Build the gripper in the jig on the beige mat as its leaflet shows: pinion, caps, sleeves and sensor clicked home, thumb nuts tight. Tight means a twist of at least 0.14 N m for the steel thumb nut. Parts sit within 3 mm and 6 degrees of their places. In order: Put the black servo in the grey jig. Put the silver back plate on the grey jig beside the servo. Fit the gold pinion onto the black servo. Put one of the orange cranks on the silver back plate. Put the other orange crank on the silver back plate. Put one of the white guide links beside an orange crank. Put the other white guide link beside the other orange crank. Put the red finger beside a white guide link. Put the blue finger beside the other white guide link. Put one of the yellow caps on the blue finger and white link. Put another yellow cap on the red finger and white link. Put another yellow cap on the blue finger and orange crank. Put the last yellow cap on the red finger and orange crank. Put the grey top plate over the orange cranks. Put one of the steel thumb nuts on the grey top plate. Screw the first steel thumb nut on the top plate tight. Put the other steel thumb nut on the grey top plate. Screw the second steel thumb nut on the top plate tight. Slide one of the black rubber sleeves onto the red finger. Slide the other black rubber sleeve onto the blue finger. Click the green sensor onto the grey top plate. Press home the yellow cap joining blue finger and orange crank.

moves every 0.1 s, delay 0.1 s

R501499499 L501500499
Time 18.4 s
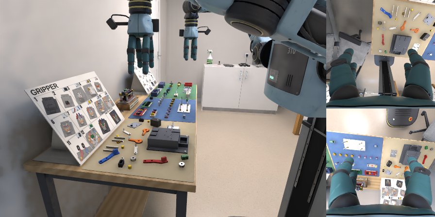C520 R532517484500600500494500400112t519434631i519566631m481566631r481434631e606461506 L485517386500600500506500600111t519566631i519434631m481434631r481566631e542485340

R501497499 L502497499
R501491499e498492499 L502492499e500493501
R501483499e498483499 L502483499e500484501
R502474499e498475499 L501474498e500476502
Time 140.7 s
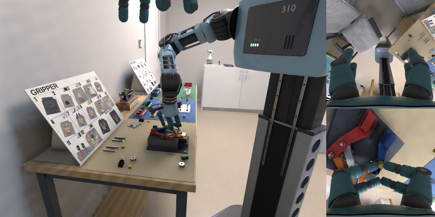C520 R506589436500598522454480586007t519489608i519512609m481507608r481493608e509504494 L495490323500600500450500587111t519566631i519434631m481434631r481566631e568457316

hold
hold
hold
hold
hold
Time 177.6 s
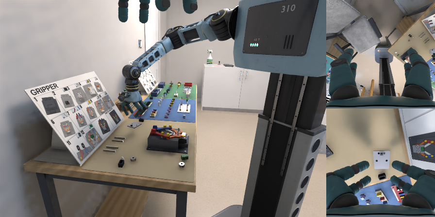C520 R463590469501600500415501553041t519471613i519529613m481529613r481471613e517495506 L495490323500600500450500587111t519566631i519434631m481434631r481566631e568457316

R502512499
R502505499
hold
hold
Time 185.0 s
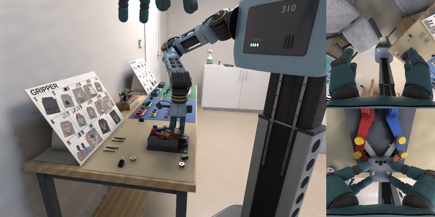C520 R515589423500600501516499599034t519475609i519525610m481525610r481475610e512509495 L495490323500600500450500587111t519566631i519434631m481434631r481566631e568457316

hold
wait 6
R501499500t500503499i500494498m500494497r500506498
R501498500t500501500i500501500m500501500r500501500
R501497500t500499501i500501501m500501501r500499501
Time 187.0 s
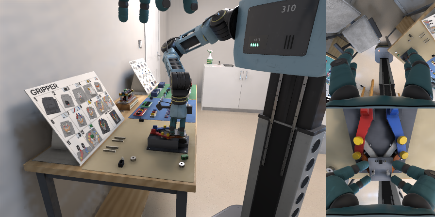C520 R515589423500600500516499599043t519471614i519529614m481530614r481471614e512509495 L495490323500600500450500587111t519566631i519434631m481434631r481566631e568457316

R496482496500495499500t500509495i500491495m500491495r500509495
R490478492500489498500i500491496
R478482485500478497500t500501500i500499500m500499500r500501500
R466489479500467496500t500503499i500496498m500496498r500504498
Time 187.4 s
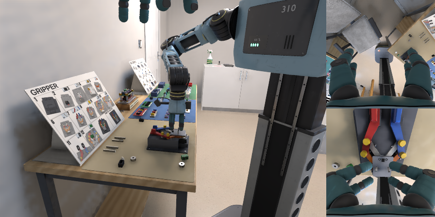C520 R512583421502600500505499600028t519478609i519522610m481522609r481478609e511507494 L495490323500600500450500587111t519566631i519434631m481434631r481566631e568457316

R458495474501456495500t500503500i500496500m500496500r500504500
R456498472502449494500t500503498i500495497m500495497r500505497
R458498472503444494500t500502500i500498500m500497500r500502500
R460498474504441494500t500503499i500497498m500496498r500503498
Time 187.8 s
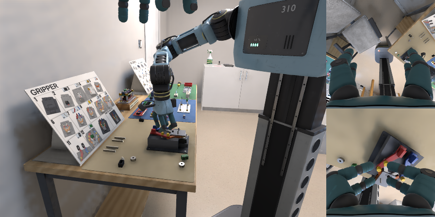C520 R499582413508600504459499591022t519481608i519519608m481519608r481481608e506509486 L495490323500600500450500587111t519566631i519434631m481434631r481566631e568457316

R459498473505441495500t500500501i500501501m500501501r500499501
R457500472505444497500t500500501i500500501m500500501r500500501
R456504470505450498500m500501501
R458510472505457499500
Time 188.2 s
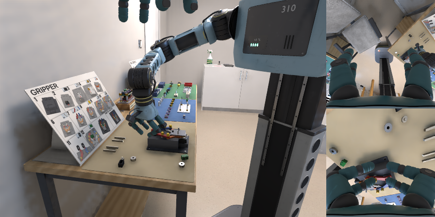C520 R483583403507598516408500539021t519481609i519518609m481518609r481482609e499510466 L495490323500600500450500587111t519566631i519434631m481434631r481566631e568457316

R470520480504470500500
R483529489502482501500
R494529496
R499523500
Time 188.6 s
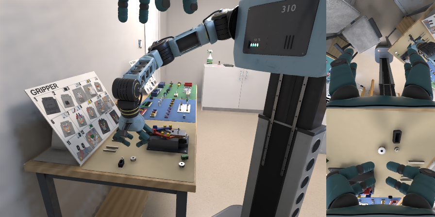C520 R474591398503598522401501512021t519482609i519518609m481518609r481482609e499512454 L495490323500600500450500587111t519566631i519434631m481434631r481566631e568457316

hold
R501506501
hold
hold
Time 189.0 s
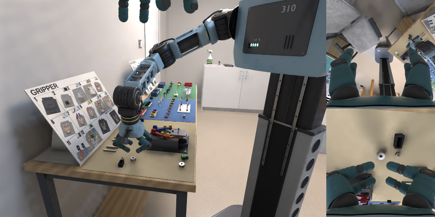C520 R474594398502598521401500512021t519482609i519518609m481518609r481482609e500513453 L495490323500600500450500587111t519566631i519434631m481434631r481566631e568457316

hold
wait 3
R501502501
R501506501
R501510501
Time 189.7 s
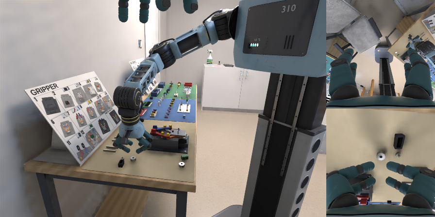C520 R474595398502598521401500512021t519482609i519518609m481518609r481482609e500514453 L495490323500600500450500587111t519566631i519434631m481434631r481566631e568457316

R501512500
R500511500
R501510500t500505500i500495500m500495500r500505500
hold
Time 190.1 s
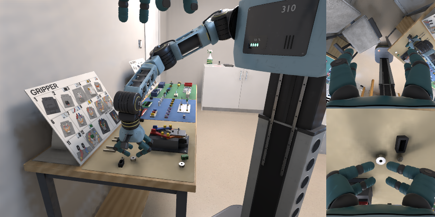C520 R474599398502598521401500512020t519482609i519518609m481518609r481482609e501515452 L495490323500600500450500587111t519566631i519434631m481434631r481566631e568457316

R501504501t500505500i500495500m500495500r500505500
Rt500505500i500495500m500495500r500505500
Rt500505500i500495500m500495500r500505500
Rt500500499i500495500m500495500r500505500
